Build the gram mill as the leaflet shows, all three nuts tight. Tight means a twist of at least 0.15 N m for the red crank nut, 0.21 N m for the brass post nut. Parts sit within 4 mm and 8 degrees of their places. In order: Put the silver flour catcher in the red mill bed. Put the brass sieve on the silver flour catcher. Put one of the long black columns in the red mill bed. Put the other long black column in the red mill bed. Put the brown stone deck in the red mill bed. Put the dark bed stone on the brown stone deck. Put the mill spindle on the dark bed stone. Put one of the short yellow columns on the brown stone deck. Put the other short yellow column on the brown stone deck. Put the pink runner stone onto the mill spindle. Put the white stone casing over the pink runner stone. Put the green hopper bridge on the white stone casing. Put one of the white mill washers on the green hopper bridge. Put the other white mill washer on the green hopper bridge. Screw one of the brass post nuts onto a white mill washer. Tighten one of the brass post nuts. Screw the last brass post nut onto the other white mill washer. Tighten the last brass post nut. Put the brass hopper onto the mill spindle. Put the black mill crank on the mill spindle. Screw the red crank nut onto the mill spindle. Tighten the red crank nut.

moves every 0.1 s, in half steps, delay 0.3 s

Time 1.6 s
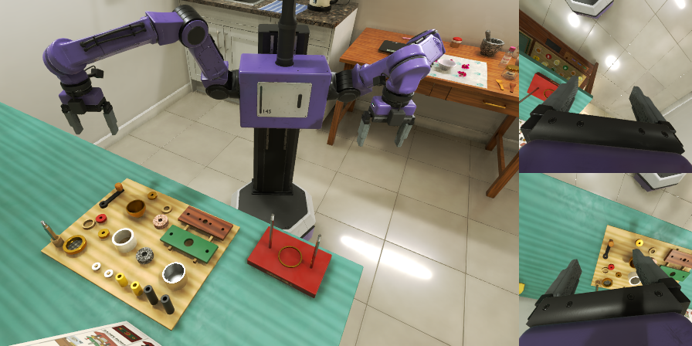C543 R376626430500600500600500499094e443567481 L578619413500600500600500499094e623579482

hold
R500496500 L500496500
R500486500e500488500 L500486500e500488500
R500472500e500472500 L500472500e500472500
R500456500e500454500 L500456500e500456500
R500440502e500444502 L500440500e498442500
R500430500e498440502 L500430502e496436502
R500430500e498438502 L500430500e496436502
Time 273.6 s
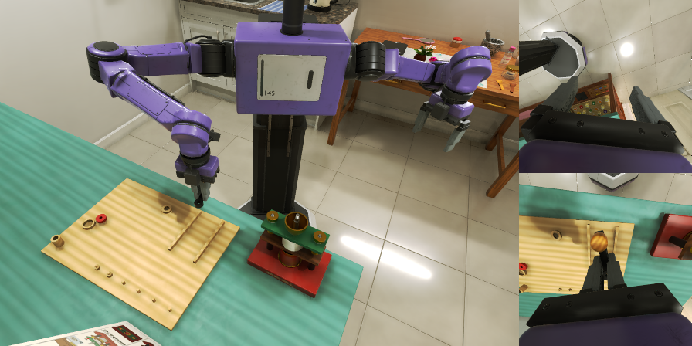C543 R463642383499600501598501481013e402575434 L621622423500600500550500413094e650606492

R643452453498486500500e618470425
R639452453500486498500e621478433
R637456455500486498500e623482443
R631460457500486498500e621484453
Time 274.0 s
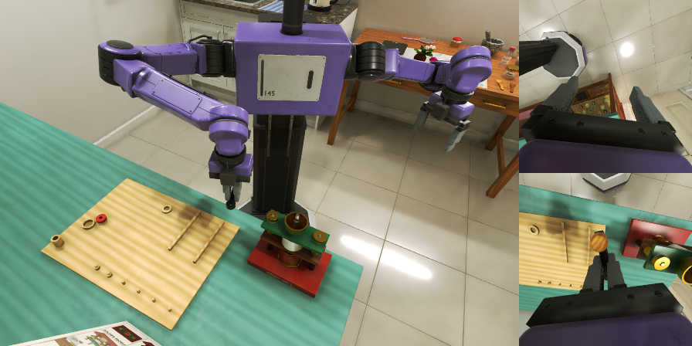C543 R485635376500600501599500488013e418569421 L621622423500600500550500413094e650606492

R623466459498486498500e619494459
R607478464498488498500
R585492470498490498500
R556500481
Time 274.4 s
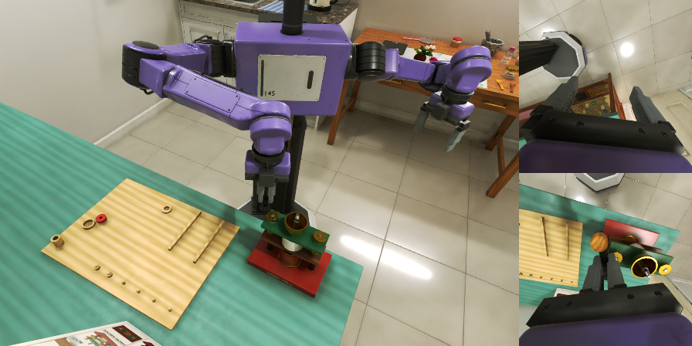C543 R505628369499600501600501495013e436566413 L621623423500600500550500413094e650606492

hold
hold
hold
R500500498
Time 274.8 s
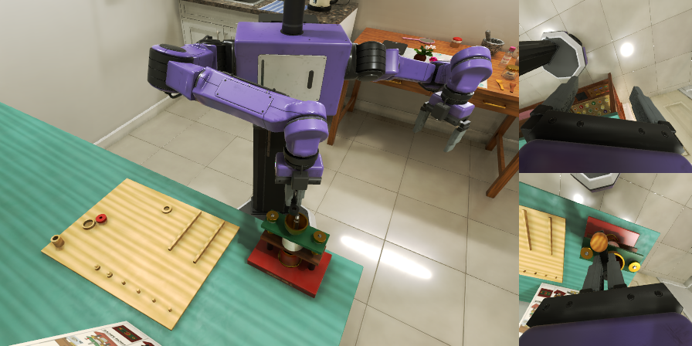C543 R517627366500600501600500500013e446567410 L621623423500600500550500413094e650606492

hold
hold
R500502498
R500504496
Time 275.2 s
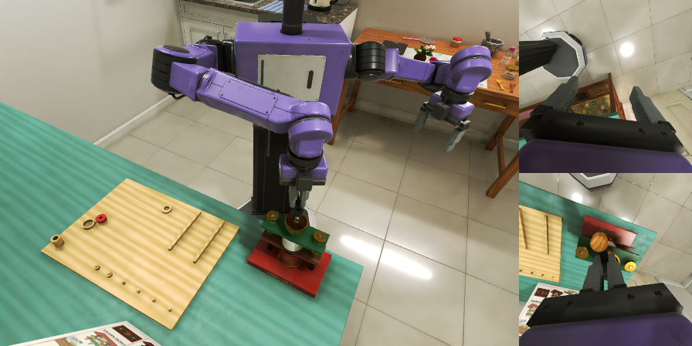C543 R518627365500600500600500500013e447567410 L621622423500600500550500413094e650606492

R500506496
R500510498
R500514500
R500516500
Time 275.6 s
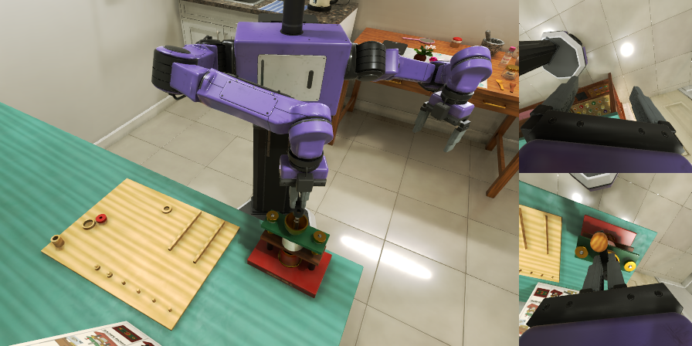C543 R518627364500600500600500500013e448567410 L621623423500600500550500413094e650606492

R500500500
hold
hold
hold
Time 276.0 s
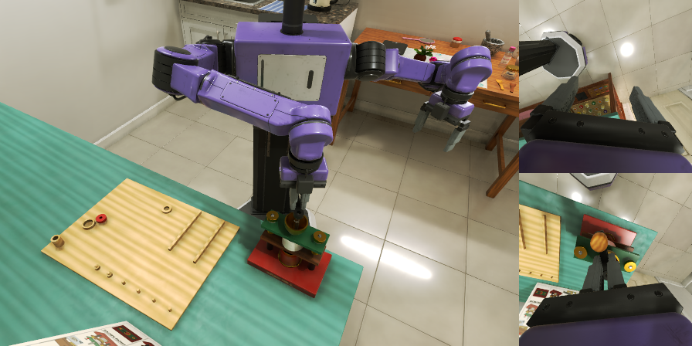C543 R518628364500600499600500500013e448568410 L621622423500600500550500413094e650606492

hold
hold
hold
R498500500
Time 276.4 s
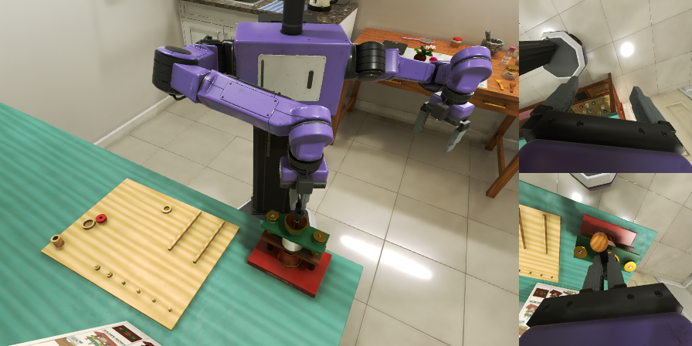C543 R518628364500600500600500500013e448567410 L621623423500600500550500413094e650606492

R498500498
R500502500
hold
R502502504
R500502504
R498502502
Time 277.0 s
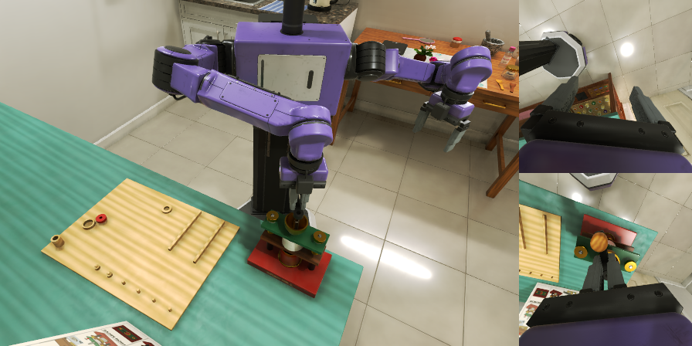C543 R518628364500600500600500500013e448567410 L621623423500600500550500413094e650606492

R494502500
R494502498
R496502496
R502502494
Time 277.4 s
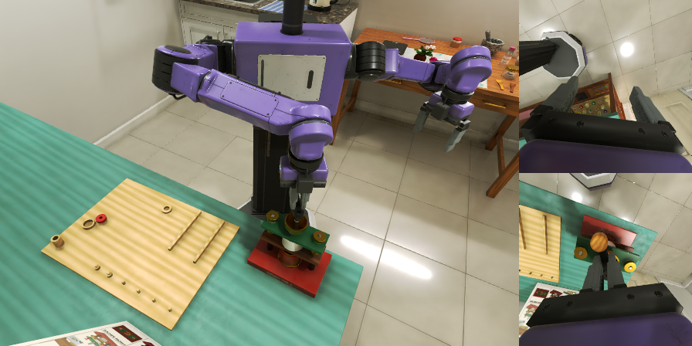C543 R518628365500600500600500501013e448567410 L621623423500600500550500413094e650606492

R504502496
R506504500
R504504504
R500504506
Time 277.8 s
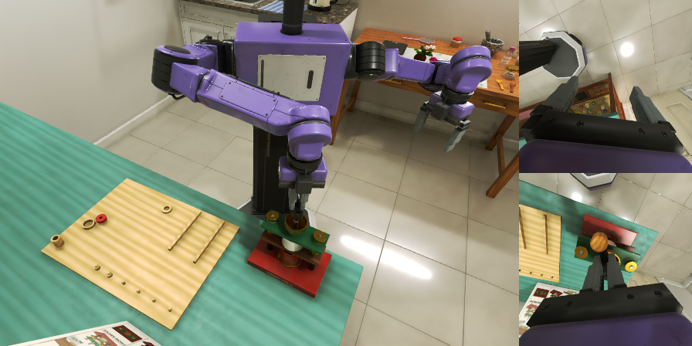C543 R518628364500600500600500500013e448567410 L621622423500600500550500413094e650606492

R496504506
R496504502
R498506498
hold
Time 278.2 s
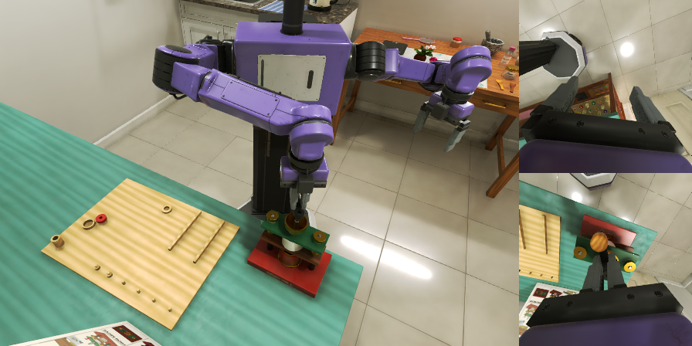C543 R519628365500600500600500500013e448567410 L621622423500600500550500413094e650606492

hold
hold
R498502498
R498498498
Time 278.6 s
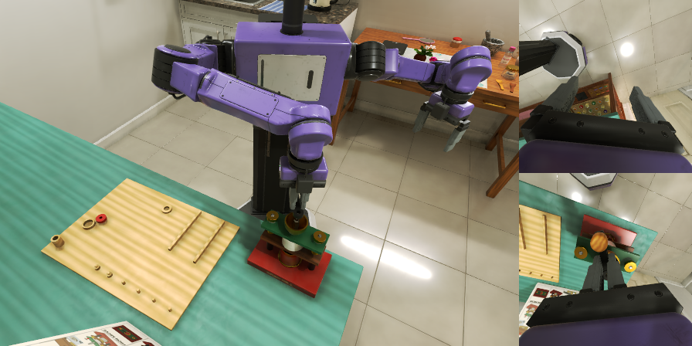C543 R518628364500600500600500500013e448567410 L621622423500600500550500413094e650606492

R498496498
hold
hold
hold
hold
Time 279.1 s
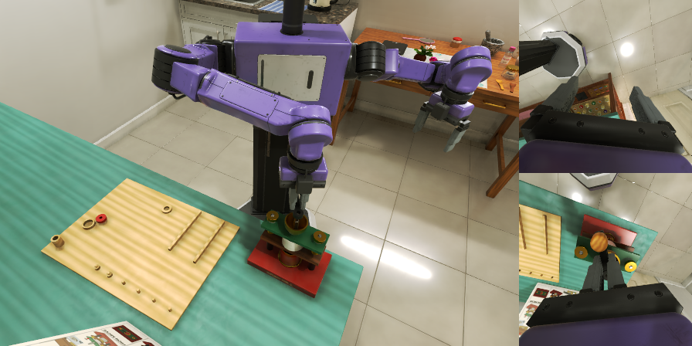C543 R518628364500600500600500500013e448567410 L621623423500600500550500413094e650606492

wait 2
R500502500
R500504502
R500508502
R500512502
R500514500
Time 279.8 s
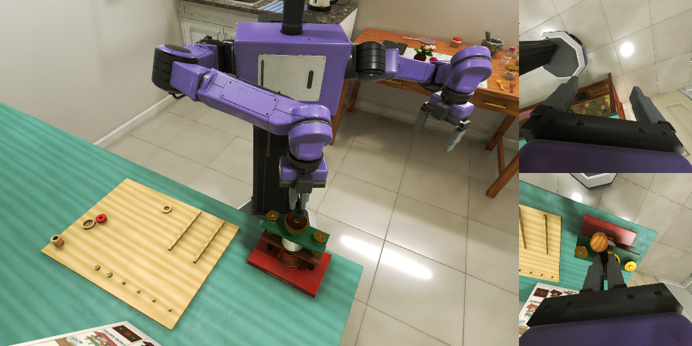C543 R518628364500600500600500500013e448567410 L621623423500600500550500413094e650606492

R500516500
R500516500e498514496
R500518500
R500516500
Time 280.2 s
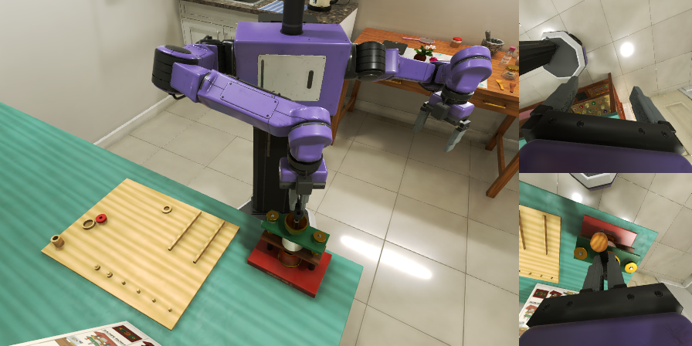C543 R518629364500600500600500500013e448567410 L621623423500600500550500413094e650606492

R500516500
R500512500
R500508502500500500510
R500504502500500500509
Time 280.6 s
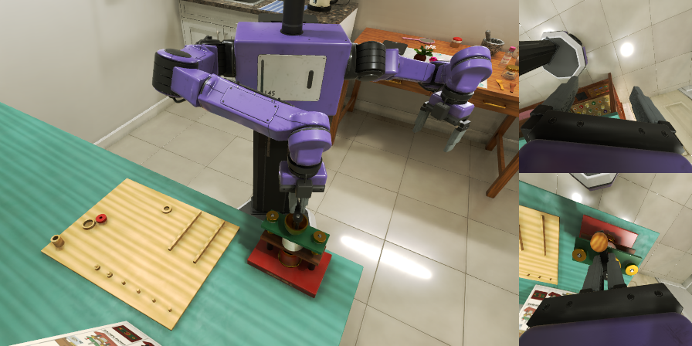C543 R518632364500600500600500500013e448569409 L621623423500600500550500413094e650606492

hold
hold
hold
hold
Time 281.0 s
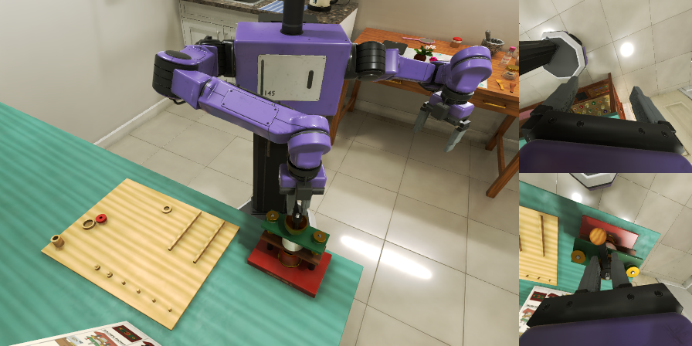C543 R518633364500600500600500500022e448570409 L621623423500600500550500413094e650606492

R490474502500502500500
R474450505500504500500
R442442509500510500500e448468519
R412454516500516500500e421472528
R392478520500518500500e403484532
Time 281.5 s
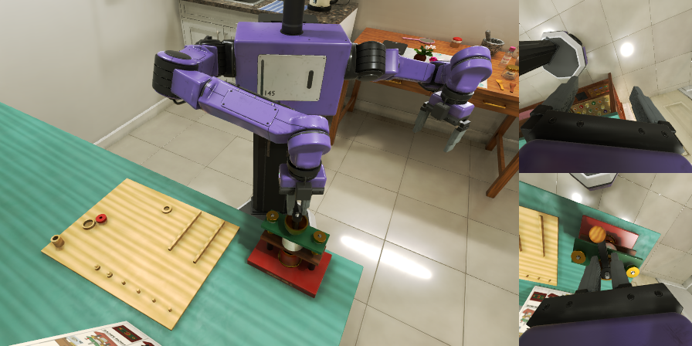C543 R518632365500600500600500500022e447568410 L621623423500600500550500413094e650606492

R384498523500520500500e399494536
R384514523500520500500e401502538
R390522520502520502530e407510540
R394528520502518502500
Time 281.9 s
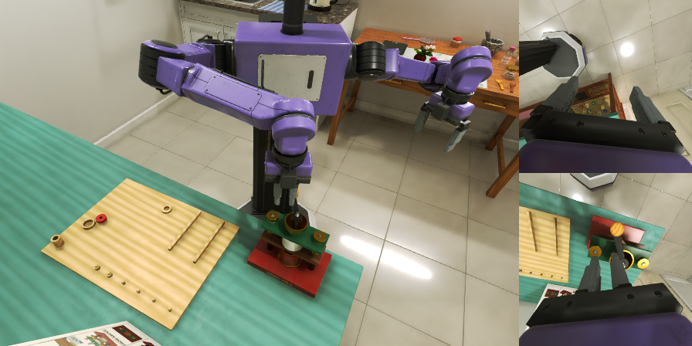C543 R506626367500600500600500493022e434565414 L621623423500600500550500413094e650606492

R400530520502518502500
R402532518500516500500
R406534518500516500500e429520544
R406534518500516500500e431526546
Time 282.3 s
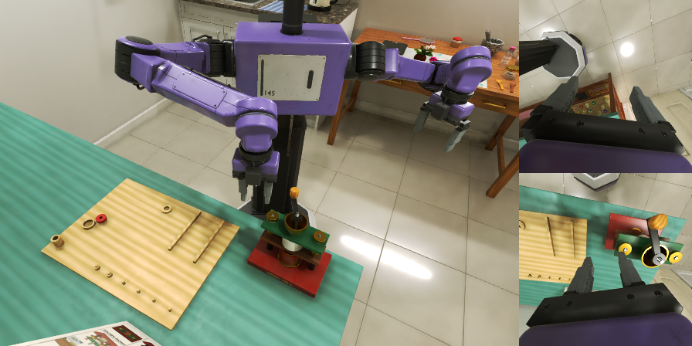C543 R492628369500600500599500484052e424566418 L621623423500600500550500413094e650606492

R406534520502516502500
R406534518502516502500
R408532518502516500500
R408532518500516500500
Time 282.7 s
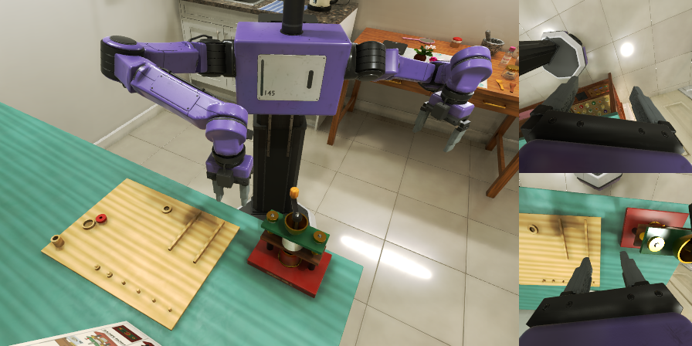C543 R478633372501600499597499476052e413568425 L621622423500600500550500413094e650606492

R408532518500516500500e447532553
R408534518500516500500
R408534518500516500500
R406534516500516502500
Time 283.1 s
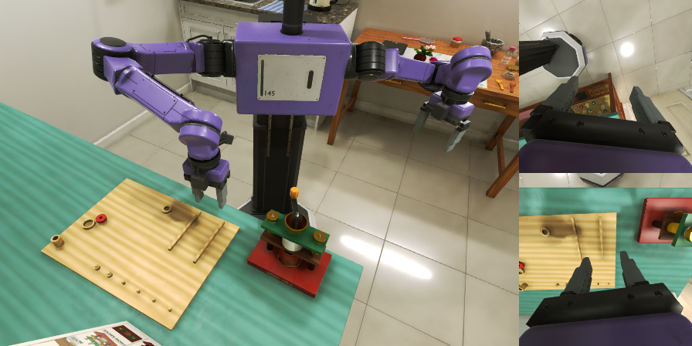C543 R462638375500600500594500467052e402573434 L621623423500600500550500413094e650606492

R406532516500516502500
R408532518500516502500
R408532518500516500500
R408534518500516500500
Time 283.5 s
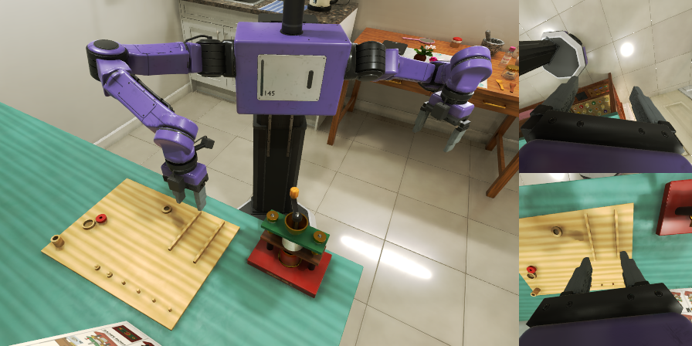C543 R449643377500600500591500460052e395577443 L621623423500600500550500413094e650606492

R406534518500516500500
R406534518500516500500
R406534518502516502500
R408532518502516502500
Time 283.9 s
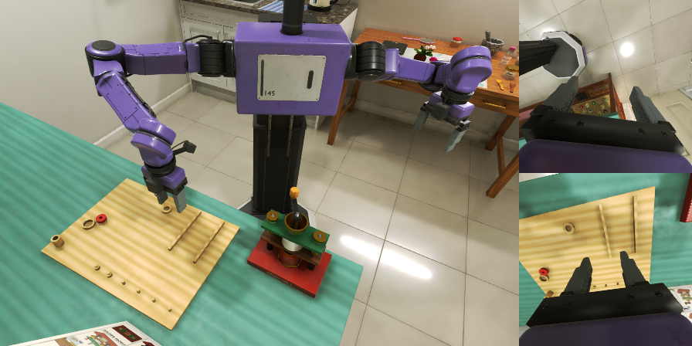C543 R435648380500600500588499452052e390581451 L621623423500600500550500413094e650606492

R408532518500516502500
R408532518500516500500
R408534518500516500500
R406534518500516500500
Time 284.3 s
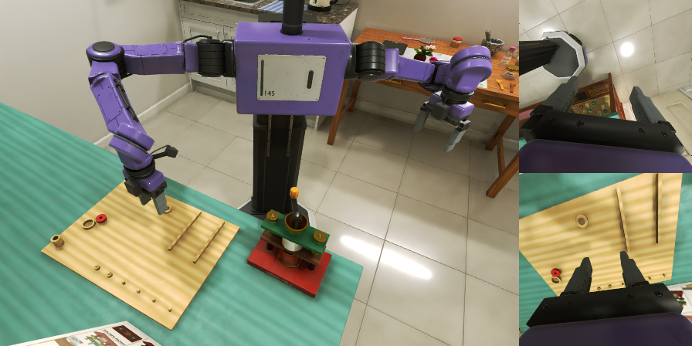C543 R423652382500600500584500446052e388584457 L621622423500600500550500413094e650606492

R406534518500516500500
R406534518500516500500
R408532518500516502500
R408532516500516502500
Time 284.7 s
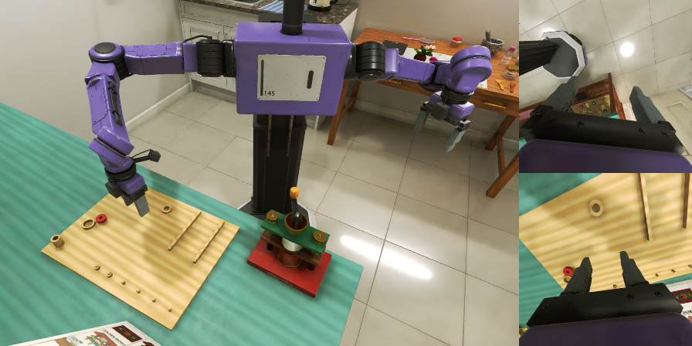C543 R408658385500600500579500439052e386587465 L621622423500600500550500413094e650606492

R408532518500516502500
R408534518500516500500
R408532518500516500500
R414530516500516500500
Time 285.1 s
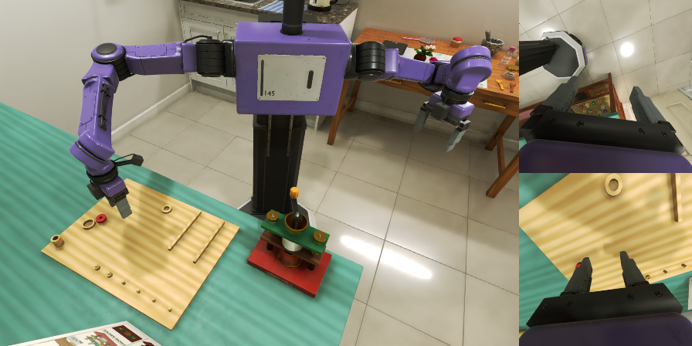C543 R394663387500600500574500432052e385589469 L621622423500600500550500413094e650606492

R424526514500514502500
R448518509
R470510505
hold
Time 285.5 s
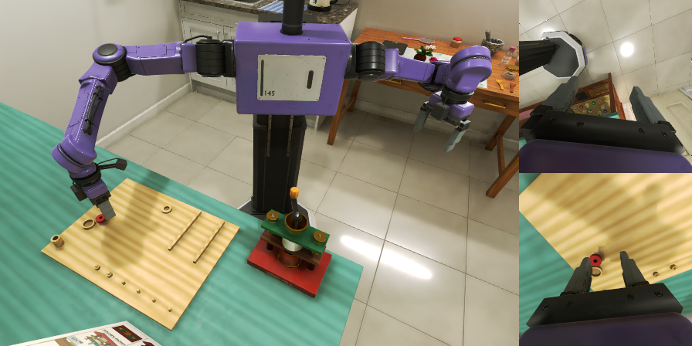C543 R381668390501600500568500426052e385590470 L621622423500600500550500413094e650606492

hold
hold
hold
R500516502
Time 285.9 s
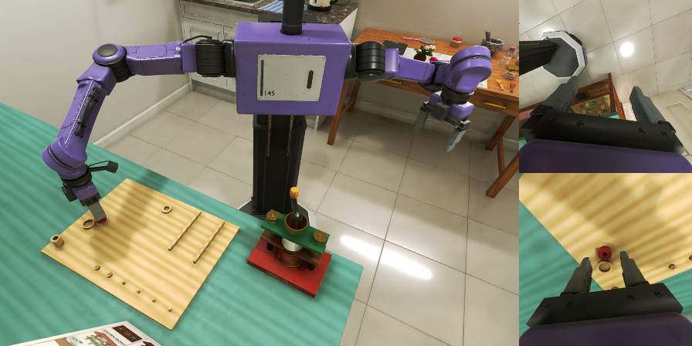C543 R376669391500600500566500424052e385590470 L621622423500600500550500413094e650606492

R500532502
R500544504
R498548502
R498544502
R500536500
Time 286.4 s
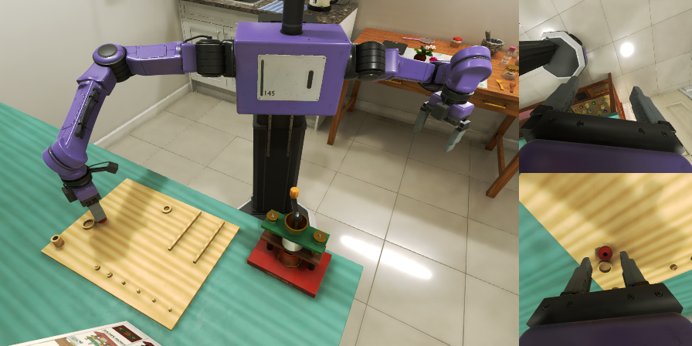C543 R376672391500600500565500424052e385590469 L621622423500600500550500413094e650606492

R500526502
hold
hold
hold
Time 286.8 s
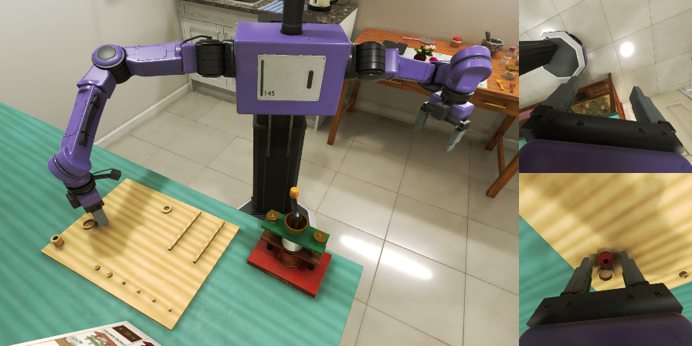C543 R376678391500600501566501424052e385590467 L621622423500600500550500413094e650606492

hold
R500500500500500500460
R500500500500500500460
R500500500500500500460
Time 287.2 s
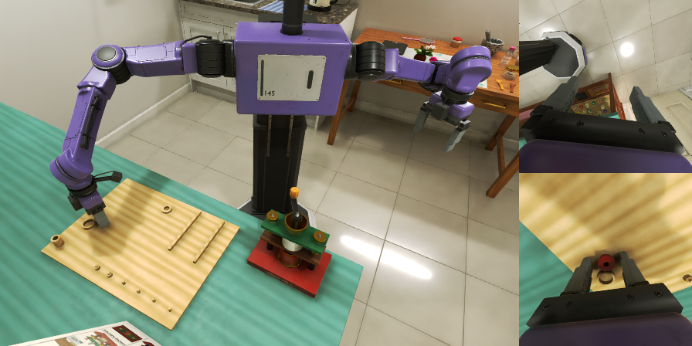C543 R376679391500600500566501425052e385590467 L621623423500600500550500413094e650606492

R500500500500500500490
R500500500500500500490
R500500500500500500490
hold
hold
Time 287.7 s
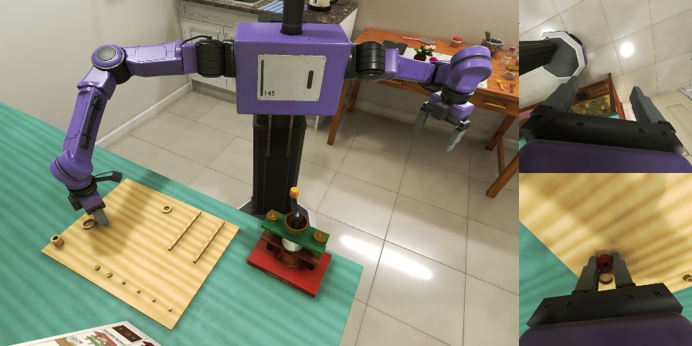C543 R376679391500600500566500425029e385590467 L621623423500600500550500413094e650606492

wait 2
R514478498500494500500
R530458493500484500500
R564436487500466500500
R596428480500448500500
R621428475500434500500
R635430471500426500500 L498498500500502498500
R643434469500422498500 L476482497504516492500e511456476
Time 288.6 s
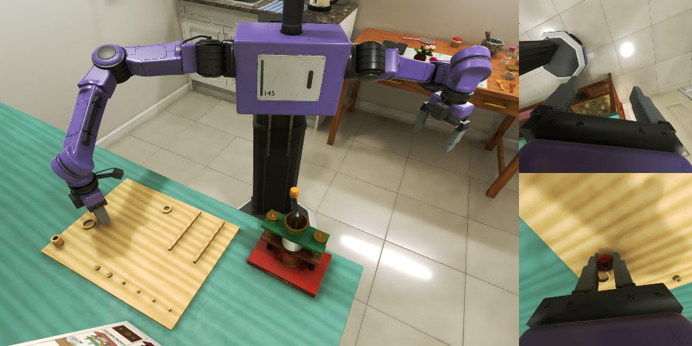C543 R381674390500600500572500431029e385590469 L621622423500600500550500413094e650606492

R647438471502420498500e509482452 L448464491508532482500e521420446
R651442471502418498500 L416446486511554472500
R651444471502416500500 L389434478513568464460
R651446469500416500500 L373428473511578458460
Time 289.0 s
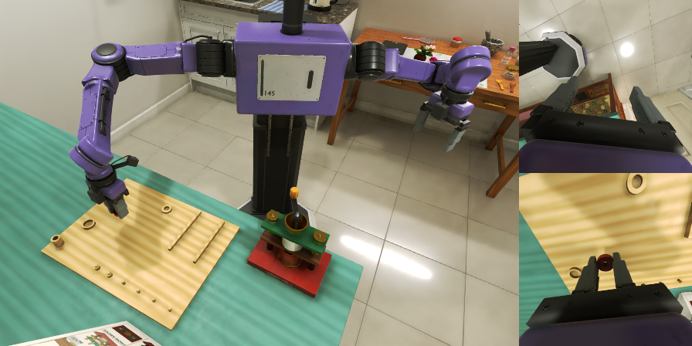C543 R400663386499600499592500461029e386588465 L620621423502600500547500412094e651601490

R651444469500418500500 L367428471507584452460e466352319
R651444469500418498500e536466413 L363432469501586450485e436340327
R651444471500418498500e544466411 L361436467495588448500e406330344
R649444471500418498500e552468409 L357444465489588448500e381336363
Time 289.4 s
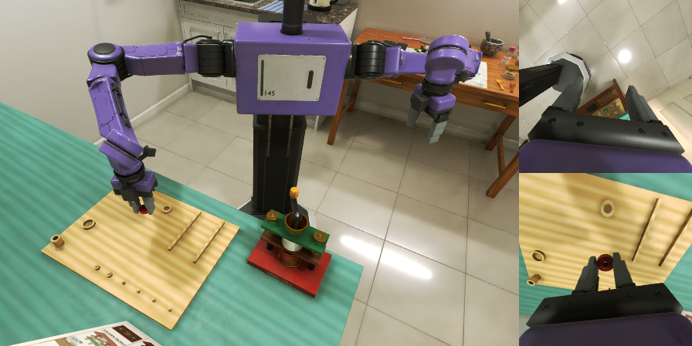C543 R422655381499600500600501503029e389584455 L605612419521598503516500401053e652583467

R649444471500418498500e560466407 L353454461483590448500e361350381
R651444471500418500500e570466406 L347470457477592451500e348372397
R651444471500418500500e578468408 L343484455471592455500e342394412
R653444471500418500500e586470410 L341506456467592459500e342430416
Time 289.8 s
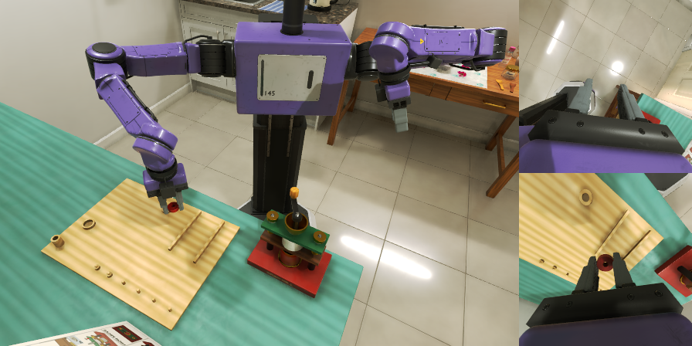C543 R445647377500600500590500544029e396578441 L584603414544589486471500404047e637558444

R651444471500418498500e592474414 L341526456463592465500e346466415
R653444469500418498500e600478420 L343548455461588469500e352496413
R653444469500418498500e606484424 L347566455459584475500
R651446469500418498500 L353578451460580481500e370550417
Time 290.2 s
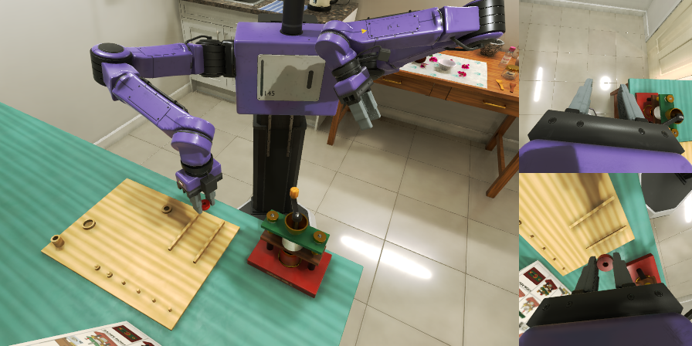C543 R467638372499600500564500577029e408574427 L561600408550573453431500427047e613544431

R649448471500418498500 L357584447460578487500e390574422
R645452471498420498500 L367586435462572493500e422606424
R643458473498422498500 L378586421464566495500
R637468473498426500500 L406582400470552499500
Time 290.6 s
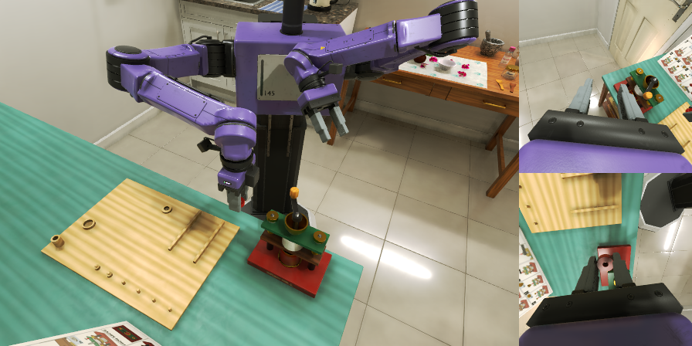C543 R486631368500600501532499595029e420572419 L542608402536556426410501457047e597547421

R629480473498430500500 L433576385476538499500
R608500478498442500500e603522476 L463560387484524500500e532590479
R582520484498458498500 L484544402e530554491
R548524491498474498500 L495526434
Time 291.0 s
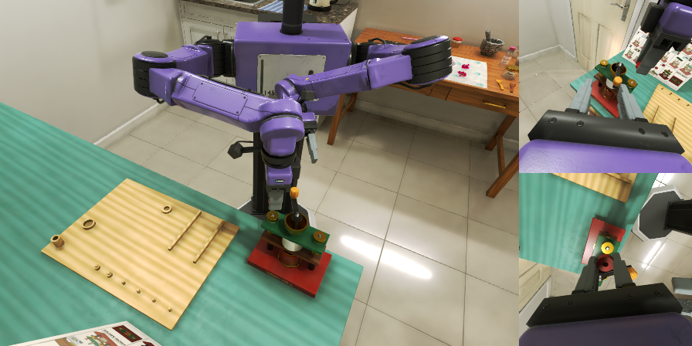C543 R510624363500600501487499599029e443571409 L521622389508539408400500492047e588568409

L499514462498504500476
hold
hold
hold
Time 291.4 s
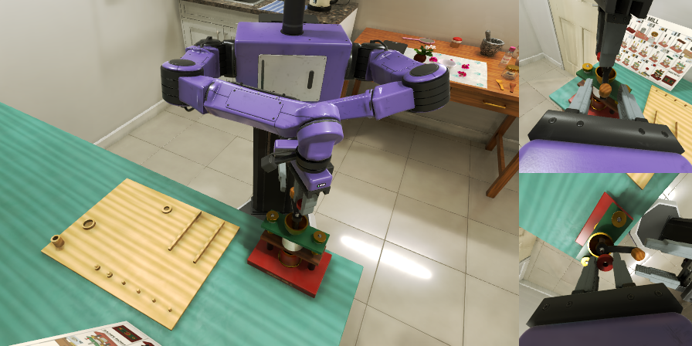C543 R522626361500600500465500594029e453575407 L518629376501535406400500499044e591575408

L502498498
hold
hold
R492500496
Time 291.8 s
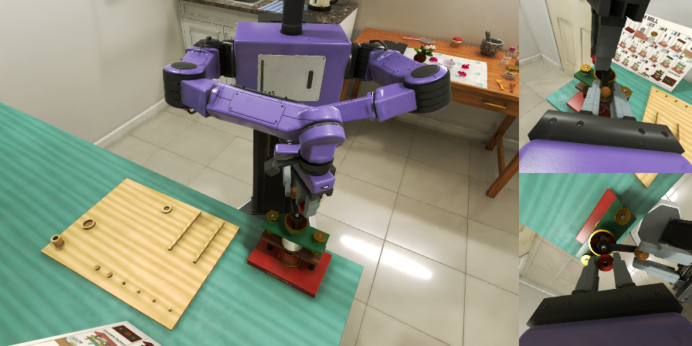C543 R523627361500600500464500593029e453575407 L518630374500534406400500500023e592575408

R484498494
R478498492
R474498493
R478502492
R484504494
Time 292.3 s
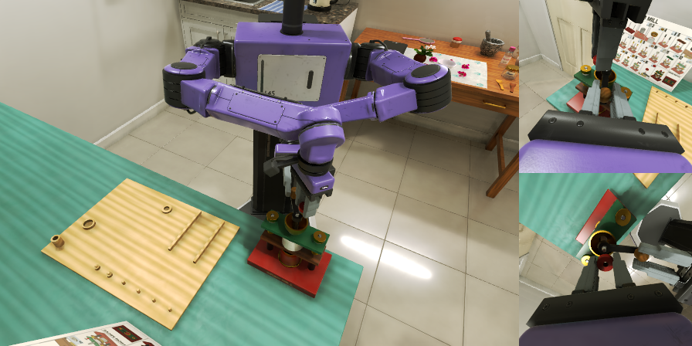C543 R522627360500600500464500593029e452575407 L518629374500534406400500500023e592574408

R492506496
hold
hold
hold
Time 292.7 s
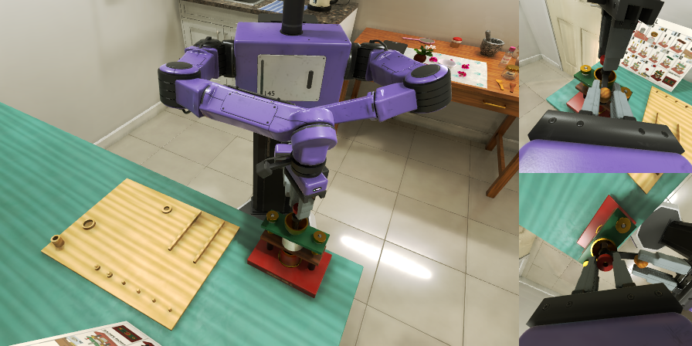C543 R518627359500600500464500593029e450575408 L518629374500534406400500500023e592574408

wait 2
R500502502
R500504502
R500508502
R500510500
R500510500
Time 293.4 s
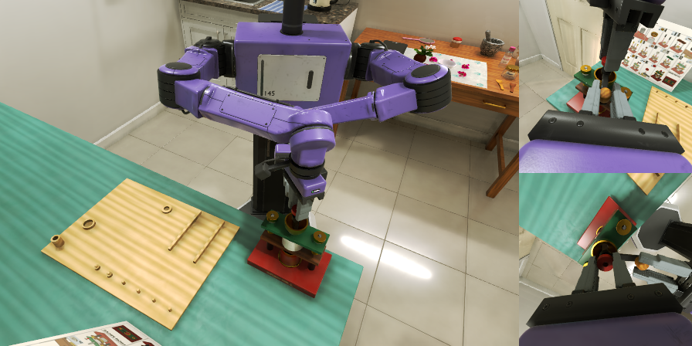C543 R518627359500600500464500593029e449575408 L518630374500534406400500500023e592574408

R500510500
hold
hold
hold
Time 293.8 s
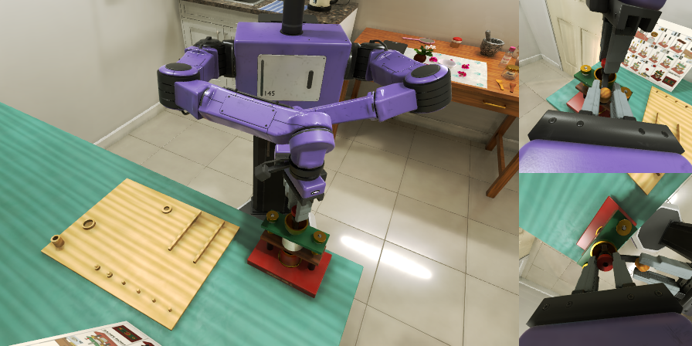C543 R518629359500600500464500593029e449576407 L518630374500534406400500500023e592574408

R500502500502544500500e506492500
R500502500502586500500
R500502500502626500500e508468506
R500502500502644500500
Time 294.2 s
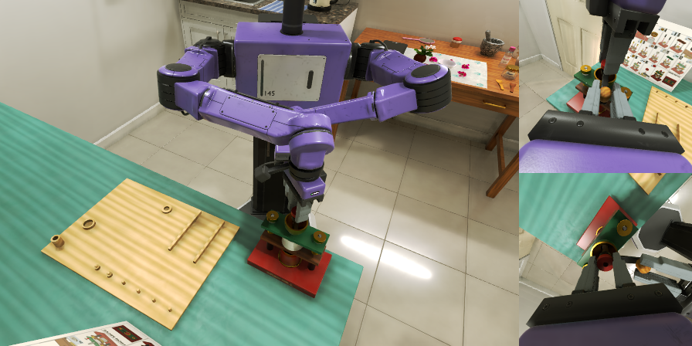C543 R518629359500600499464501593029e449576407 L518629374500534406400500500023e592574408

R500502500502650500500e510458510
R500502500502654500500e512458510
R500502500500654500500
R500502500500654500500e516458512
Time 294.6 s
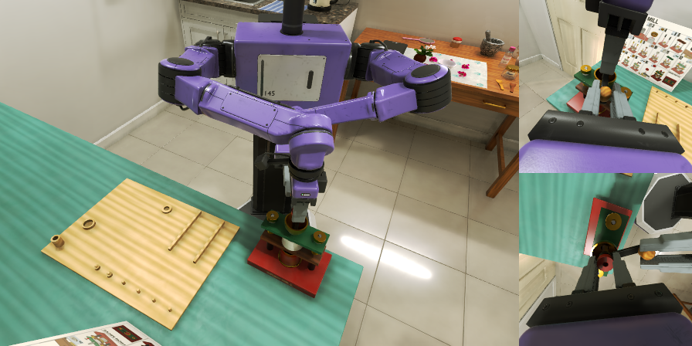C543 R518629359500600500522500597029e450571409 L518630374500534406400500500023e592575408

R498502500500654500500
R498502500502654500500e518462514
R498502500502654500500
R498502498500654500500e524462515
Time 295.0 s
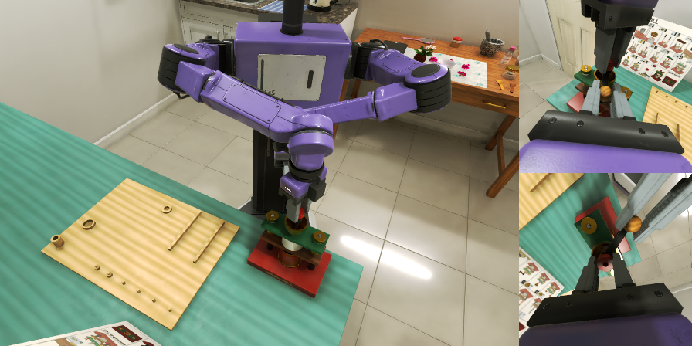C543 R518629359500600500585500553029e452564410 L518630374500534406400500500023e591574408

R498502498500654502500
R498502500500654502500
R498502500500654502500e532462519
R498502500500646500500
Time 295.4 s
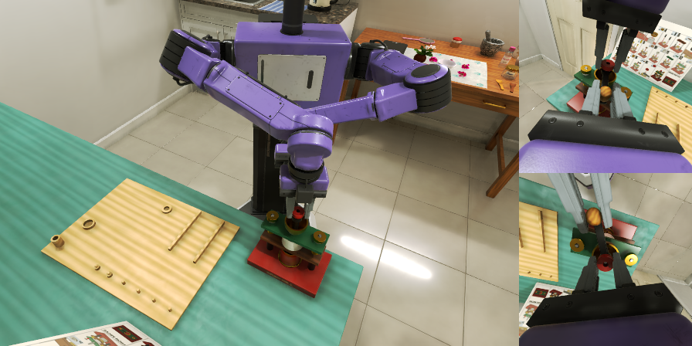C543 R518629359501600500597499478028e456558413 L518629374500534406400500500023e592575408

R498502500500610500500
R498502500500560500514
R498502500500486502500
R500500500502422502500e484524486
